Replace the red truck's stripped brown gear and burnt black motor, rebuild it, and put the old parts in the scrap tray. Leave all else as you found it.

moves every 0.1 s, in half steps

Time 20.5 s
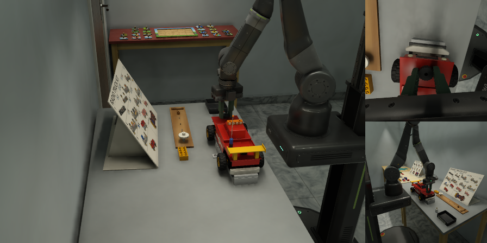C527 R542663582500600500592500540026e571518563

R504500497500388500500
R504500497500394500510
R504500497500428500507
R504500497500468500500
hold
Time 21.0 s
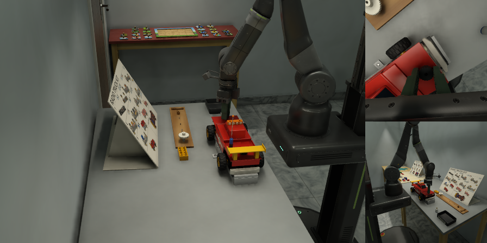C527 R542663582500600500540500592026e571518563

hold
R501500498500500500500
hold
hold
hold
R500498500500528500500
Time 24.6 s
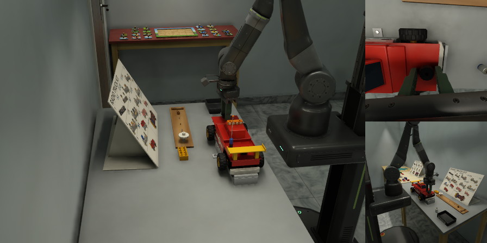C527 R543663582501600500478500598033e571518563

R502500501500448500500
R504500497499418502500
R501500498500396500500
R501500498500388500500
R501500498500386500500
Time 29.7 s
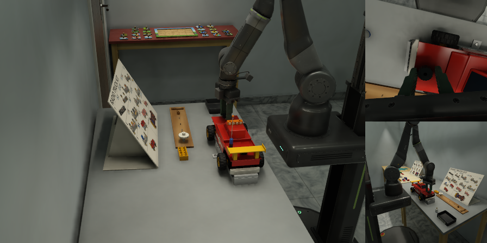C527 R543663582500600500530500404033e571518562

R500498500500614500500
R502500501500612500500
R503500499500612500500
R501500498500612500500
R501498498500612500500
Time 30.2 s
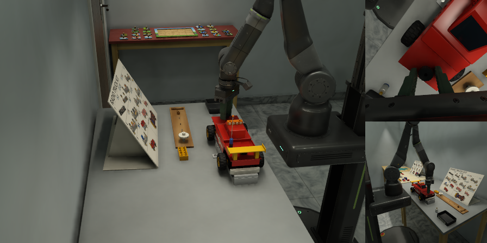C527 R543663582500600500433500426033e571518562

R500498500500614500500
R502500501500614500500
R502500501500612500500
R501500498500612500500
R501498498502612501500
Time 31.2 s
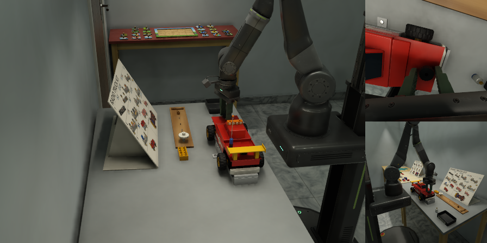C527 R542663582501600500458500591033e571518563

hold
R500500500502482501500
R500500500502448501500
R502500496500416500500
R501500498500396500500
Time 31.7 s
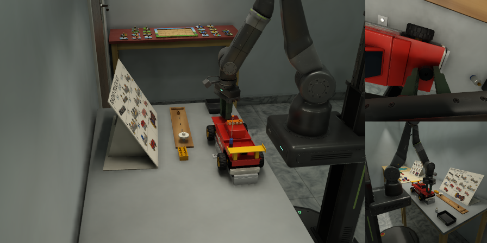C527 R542662582500600500447500585026e571518562

R501500498500388500500
R501500498498386499500
R501500498498386499500
R501500498500386500500
R501500498500388500500
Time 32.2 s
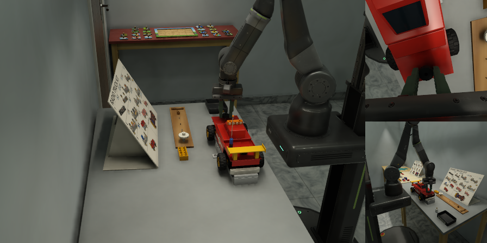C527 R543662582500600500400500497026e571518562

R501500498500388500500
R501500498500388500500
R501500498498386499500
R501500498500386500500
R501500498500388500500
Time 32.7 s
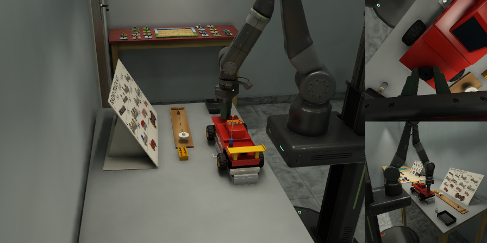C527 R543662582500600500452500412026e571518563

R501500498500388500500
R501500498500388500500
R501500498500386500500
R501500498500386500500
R502500496500388500500
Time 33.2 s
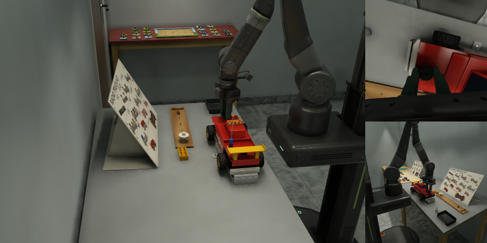C527 R543662582500600500551500414026e571518563

R502500496500388500500
R502500496500388500500
R502500496500388500500
R502500496500386500500
R502500496500386500500
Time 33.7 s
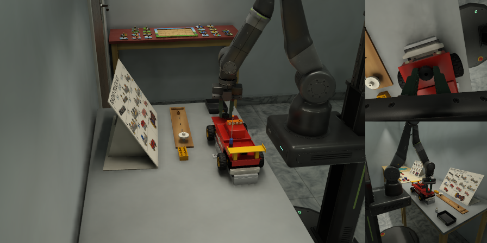C527 R543662582500600500600500500026e571518563

R502500496500388500500
R502500496500388500500
R502500496500388500500
R502498496500394500500
R502494496498428499500
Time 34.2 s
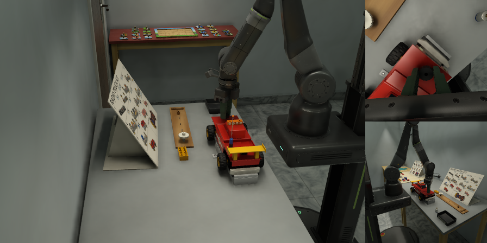C527 R542662582500600501552500585026e571518562

R504490497498468499500
hold
hold
R501498498500500500500
hold
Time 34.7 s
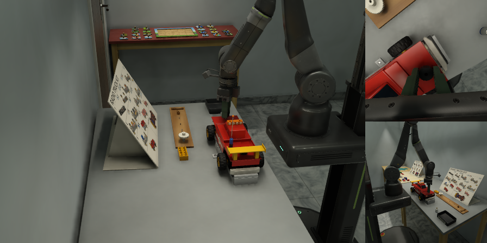C527 R543661582500600500539500592026e573517562

R501496498
R502476501500502500500
R500458504500508500500
R496464522500534500500
R492484543500564500500
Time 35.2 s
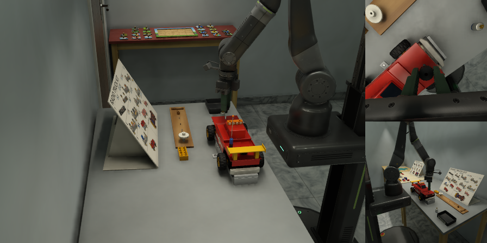C527 R542654585500600500554500584026e580514563

R488510556500586500500
R487534563501592498500
R488562561501590498500
R489582555502584501500
R489588550502576501500
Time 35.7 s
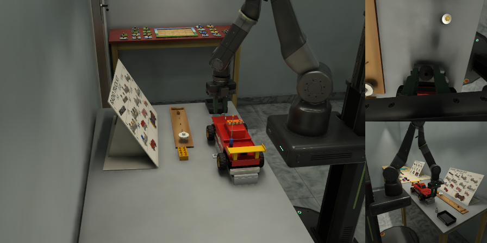C527 R539666599500600499597500525026e565522574

R491586545502568501500
R496572531502550501500
R498554517502530501500
R501534507
R501522503500504500516
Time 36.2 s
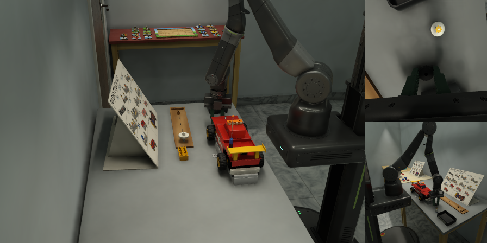C527 R537684607500600500599500486026e548536585

R502510501500502500500
R501504498
hold
hold
hold
R504472497
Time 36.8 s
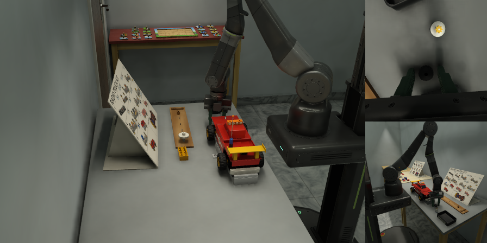C527 R537685607500600500599500486042e547537585

R505444494500502500506
R516420477500510500500
R527408458500518500500
R536402440500524500500
R540406428500530500500
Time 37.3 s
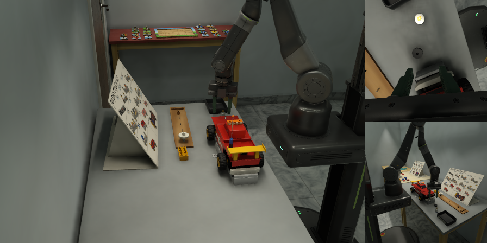C527 R542665599500600500597500474048e567521573

R541422411500536500500
R540440397498542499500
R522450388498546499500
R499452384498550499500
R488462378498548499500
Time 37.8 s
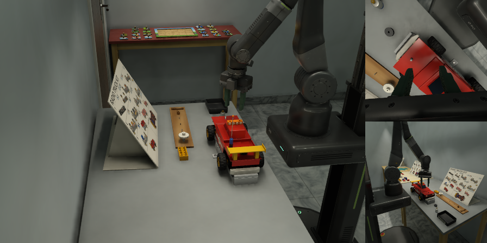C527 R549648572500600501579501439048e595510557

R490476375498546499500
R500488373498546499500
R512496372498546499500
R524502374497548501500
R532504375497548501500
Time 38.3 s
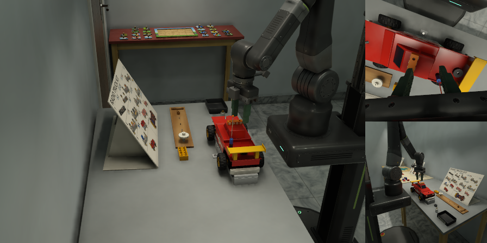C527 R549644543500600501551501414048e601510550

R522504379496548498500
R503506385496546498500
R490516408498536499500
R487524436498524499500
R489518468
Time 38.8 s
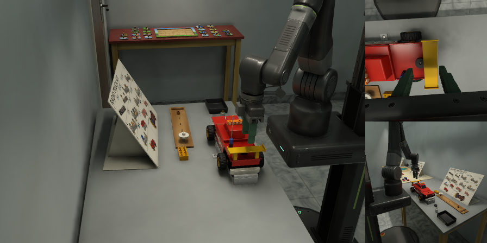C527 R551648514500600501513501401048e596512538

R496508489
R500500500497500501500
hold
R500502500
R500516500500502500500
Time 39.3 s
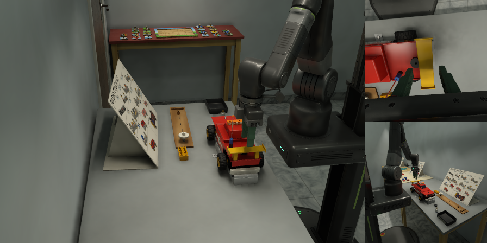C527 R551649512500600500512500401048e595513537

R499530502
R499536502
R501532503
R501524503
R502518501500500500472
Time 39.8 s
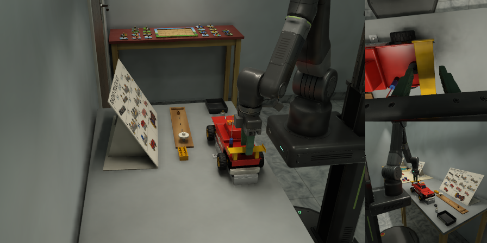C527 R551657512500600500511500401048e589516530

R500510500
R500506500
hold
hold
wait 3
R500492500
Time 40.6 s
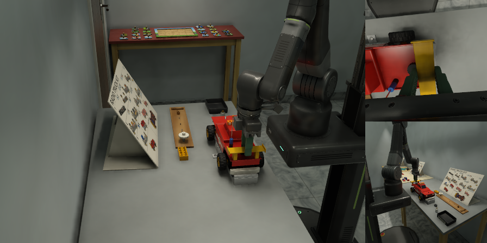C527 R551658512500600500511500401031e588516528

R502484501
R501468503
R500454500
R501442489
R505446476
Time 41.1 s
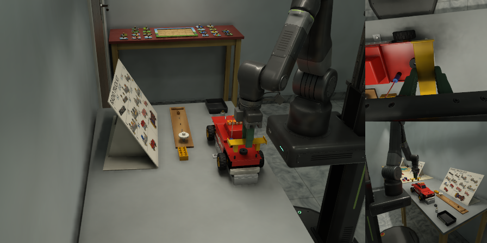C527 R551649511500600500511500401031e595513536

R506494456
R507552441
R506586434
R508590439
R508590444
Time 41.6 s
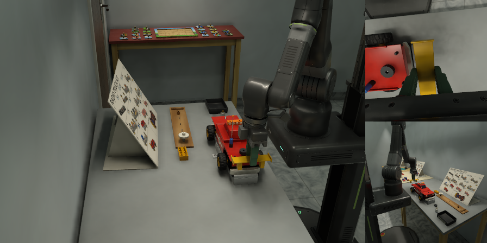C527 R553660497500600501511501401031e588519519

R508586448
R507574463
R503556479
R502536492
R501524498498498499517
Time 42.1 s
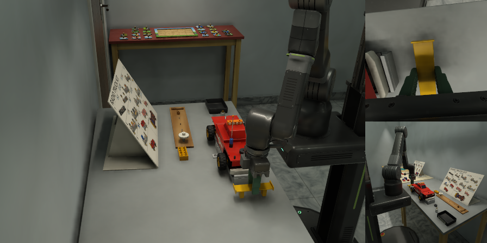C527 R554678488500600500511500401031e580532501

R500512500
R500504500500500500500
hold
hold
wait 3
R500498504
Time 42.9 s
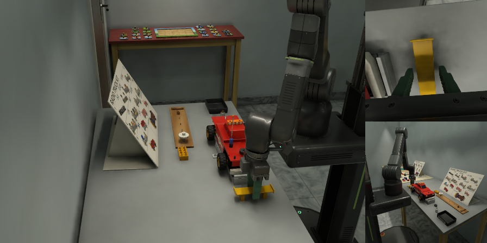C527 R554680488500600500512500401048e580533499

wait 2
R501500503
hold
R501496503
R501476503
R500452504500498500500
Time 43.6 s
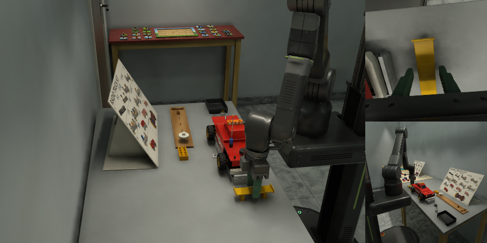C527 R554678488500600500512500401048e580532501

R500430513499486502500
R497420528500470500494
R496420549500450500500
R492430565500432500500
R492442576500418500500
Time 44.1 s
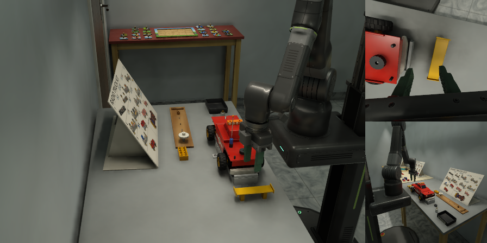C527 R553659497500600500545500411048e589518521

R492454581500412500500
R491466582502412501500
R491480578502416501500
R494506557502438501500
R498528537502462501500
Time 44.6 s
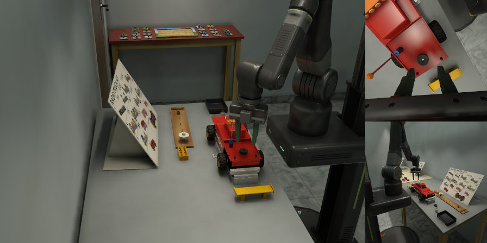C527 R551652517500600499593500464042e593513536

R497526514502482501500
hold
hold
hold
R499520502500502500500
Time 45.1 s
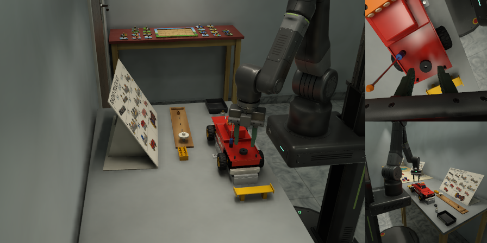C527 R550655519500600500596500471042e590514534

R499540502
R500540500
R500526500500500500479
R501514503
R501506503
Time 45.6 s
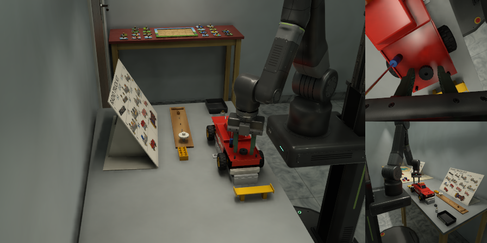C527 R550663519500600500596500471042e582518527

R502502501
hold
hold
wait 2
R502500501500474500500
R502500501500444500500
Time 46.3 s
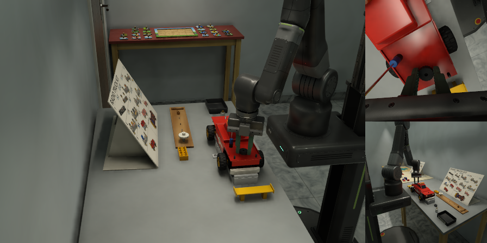C527 R550663519500600500596500472026e582518527

R502500501500424500500
R502500501500414500500
R502500501500410500500
R502500501500410500500
R502500501500410500500
